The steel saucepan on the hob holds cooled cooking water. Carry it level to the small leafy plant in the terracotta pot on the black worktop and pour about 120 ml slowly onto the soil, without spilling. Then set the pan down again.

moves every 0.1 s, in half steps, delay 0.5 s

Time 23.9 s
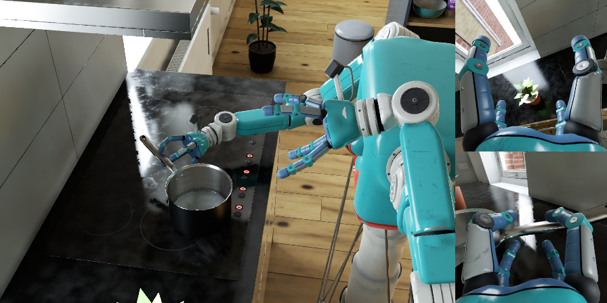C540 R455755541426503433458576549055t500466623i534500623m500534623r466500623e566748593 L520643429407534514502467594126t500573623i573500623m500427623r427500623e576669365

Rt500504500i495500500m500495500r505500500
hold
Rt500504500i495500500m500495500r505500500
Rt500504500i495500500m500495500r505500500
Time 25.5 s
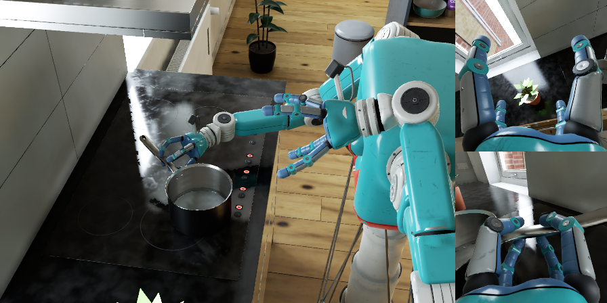C540 R455755541426503433458576550026t500480623i525500624m500519623r481500624e565747592 L521643429407534514502467594126t500573623i573500623m500427623r427500623e576669365

Rt500502499m500497499r502500499
Rt500514492i481500492m500481488r520500490
Rt500525482i465500479m500467472r535500475
Rt500532473i458500467m500460458r541500462
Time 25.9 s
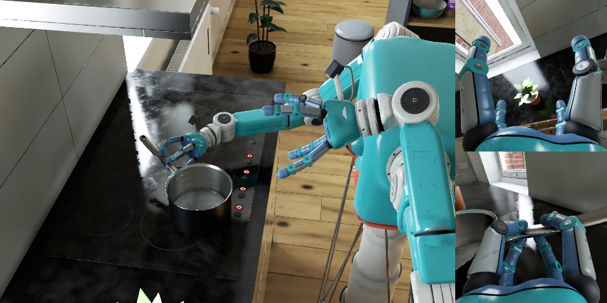C540 R455755541426503433458576550013t500486624i526500623m500513624r481500624e565747592 L521643429407534514502467594126t500573623i573500623m500427623r427500623e576669365

Ri461500470m500461460r539500465
Rt500530475i463500471m500462461
Rt500529476i464500472
Rr537500466
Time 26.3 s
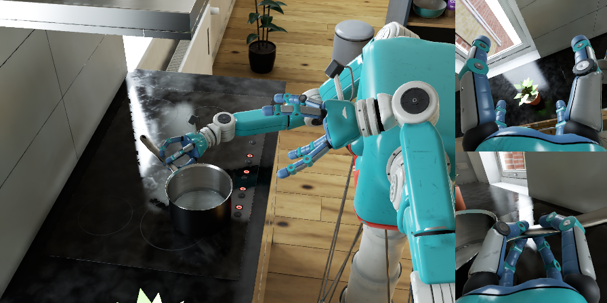C540 R455755541426503433458576550008t500488623i521500621m500510622r486500622e565747592 L520643429407534514502467594126t500573623i573500623m500427623r427500623e576669365

hold
R500494500497500497500
R500490500496500494500
R500480500495500492500
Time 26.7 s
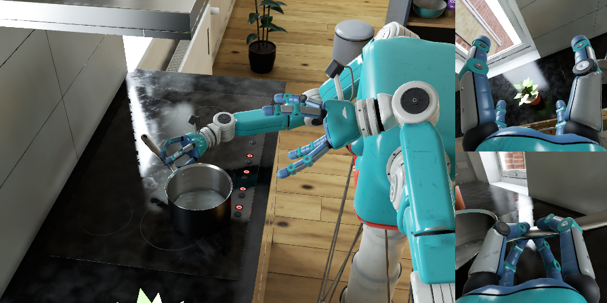C540 R455755541426503433458576550008t500489622i519500621m500510622r486500622e565748592 L521643429407534514502467594126t500573623i573500623m500427623r427500623e576669365

R500468500494500489500
R500462500494500489500
R503460499
R503464499e491484524
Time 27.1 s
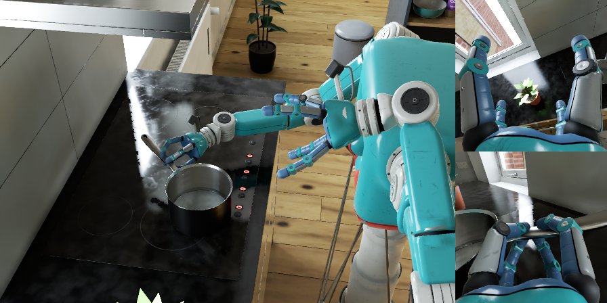C540 R455755541426504433459576550008t500489622i519500621m500510622r486500622e565747593 L520643429407534514502467594126t500573623i573500623m500427623r427500623e576669365

R502470501491500495500
R502478501490500492500
R503486499488500491500
R503492499
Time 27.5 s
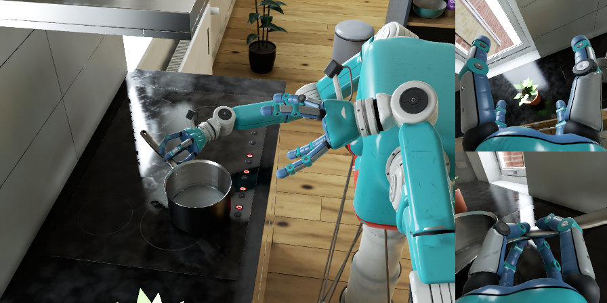C540 R455749541426508433462578550007t500489622i520500621m500510622r486500622e563744599 L520643429407534514502467594126t500573623i573500623m500427623r427500623e576669365

hold
hold
R502492501491500495500e497494507
Re490484520
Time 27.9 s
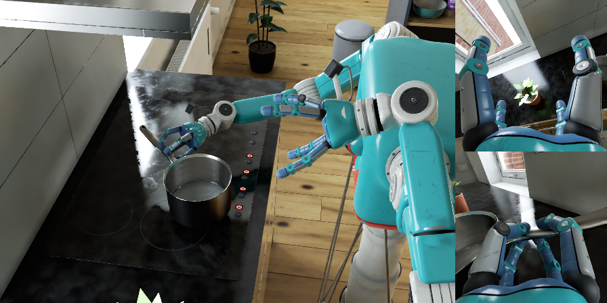C540 R455746541427507432463580548007t500489622i520500621m500510622r486500622e562743602 L520643429407534514502467594126t500573623i573500623m500427623r427500623e576669365

Re487476527
Re487474527
R502494501m499462460r539500465e486476525
Re488478521
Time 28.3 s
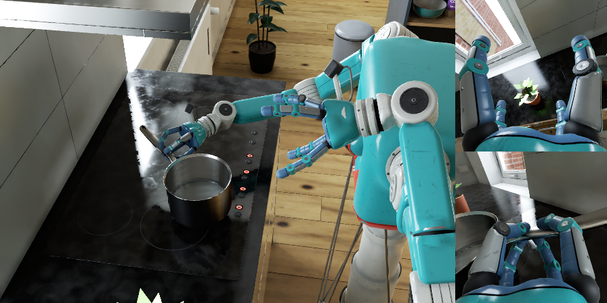C540 R455746541427507432464580547007t500489622i520500621m500510622r486500622e562742602 L520643429407534514502467594126t500573623i573500623m500427623r427500623e576669365

Rm499462460e489480517
Ri464500473m499462461e491480514
R504492501m499462461
R506494502492504493500m499462461
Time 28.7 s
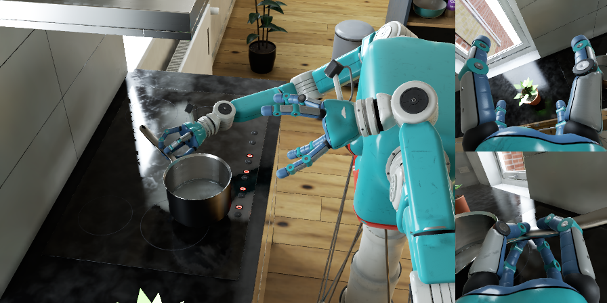C540 R455746541427507432464580547007t500489622i520500621m500510622r486500622e560737607 L520643429407534514502467594126t500573623i573500623m500427623r427500623e576669365

R509494504492510493500m499462461
R512492507493516495500t499529477m499462461
R514492509493520495500t499529477m498462461
R518492509493526495500t499529477m498462461e505490521
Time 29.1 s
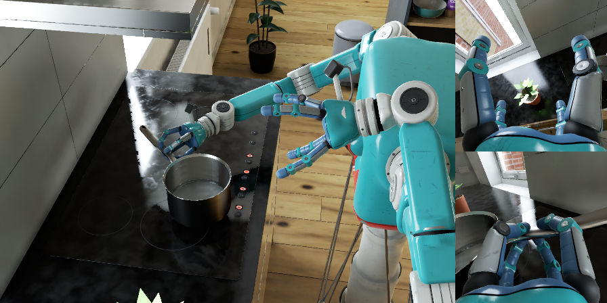C540 R455746541426507433464580548007t500489622i520500621m500510622r485500622e558734610 L520643429407534514502467594126t500573623i573500623m500427623r427500623e576669365

R520490510493530495500t499529477m498462461e504494517
R523494507494532493500t499529477m498462461e505498510
R524494505493532495500t499529477m498462461e504504501
R526492504493532497500t499529477m498462461e505512491
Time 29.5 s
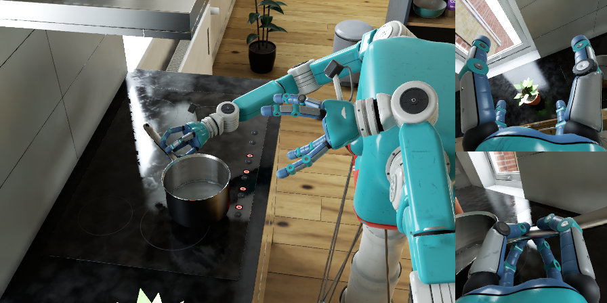C540 R456746543418507443471580552007t500489622i520500621m500510622r485500622e559732614 L520643429407534514502467594126t500573623i573500623m500427623r427500623e576669365

R527492502493532497500t499529476m498462460e506520483
R527492497493532497500t499529476m498462460e506526472
R528494494493532497500t499529476m498462460e507532464
R529496492493534497500t499529476m498462460e508534456
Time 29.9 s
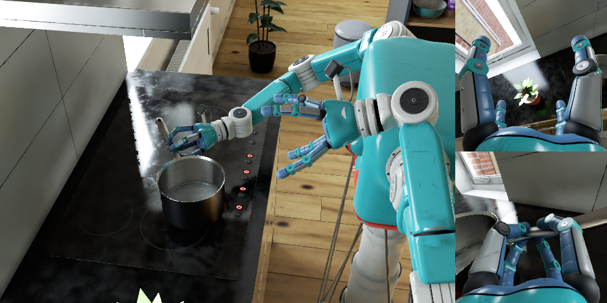C540 R460746545408508461483580557007t500489622i520500621m500510622r485500622e560732616 L520643429407534514502467594126t500573623i573500623m500427623r427500623e576669365

R527498491493534497500t499529476m498462460e507534449
R527500487492532499500t499529476m498462460e507534443
R527504485491532501500t499529476m498462460e506532438
R526506482493532502500t499529476m498462460
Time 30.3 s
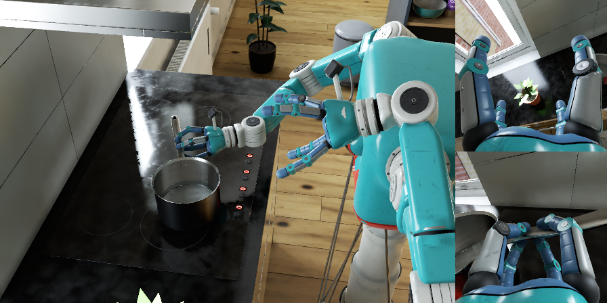C540 R466747545401509487499580560007t500489622i520500621m500510622r485500622e562737612 L520643429407534514502467594126t500573623i573500623m500427623r427500623e576669365

R525506480494530500500t499529476m498462460r539500464
R522504481491526501500t499529476m498462460
R519502484490522503500t499529476m498462460
R516500487493518502500t499529476m498462460
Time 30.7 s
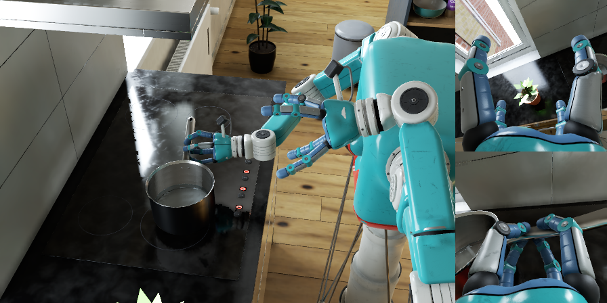C540 R471749543401509512515580558007t500489622i520500621m500510622r485500622e563743600 L520643429407534514502467594126t500573623i573500623m500427623r427500623e576669365

R511500489492512503500t499529477i464500474m498462460
R507504494491504507500t499529477m498462460
R504508500t499529477m498462460
R502508501493500506500t499529476m498462460
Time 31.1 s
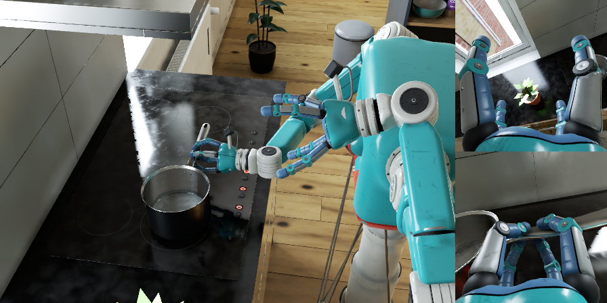C540 R475751540405510530526579555007t500489622i520500621m500510622r485500622e563747587 L520643429407534514502467594126t500573623i573500623m500427623r427500623e576669365

R503504499495500507500t499529477m498462460
R503500497497500507500t499529476m498462460
R503498499500500506500t499529477m498462460
R502496501500500504500t499529477m498462460
